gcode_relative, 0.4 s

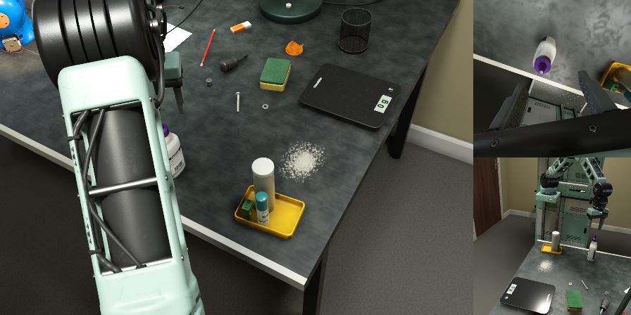R 666 276 214, 1 0 -100, 57 -82 0, 67. Camera 194 -252 885, 50 38 -78, 52 -85 -8

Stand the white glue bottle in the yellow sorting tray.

G91 G1 X-0.8 Y15.5 Z-2.1 A-0.3 B0.4 C0.9 S67.4
